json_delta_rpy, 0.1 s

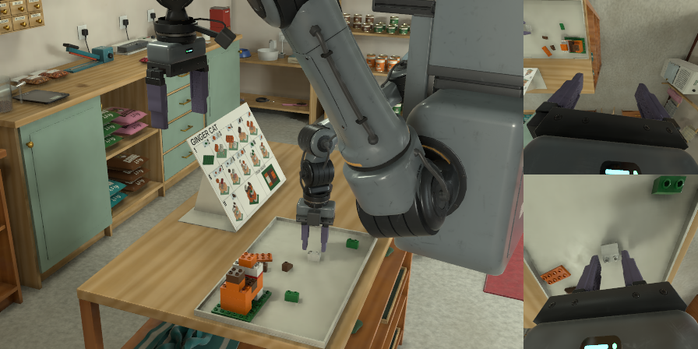R 429 -277 47, 0 0 -100, -94 -33 0, 38. L 440 230 533, 0 0 -100, 0 100 0, 94. Base. Camera -202 997 831, 49 -78 -38, -85 -53 0

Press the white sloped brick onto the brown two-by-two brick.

{"right": {"position": {"x": 0.1, "y": -0.1, "z": -6.6}}}
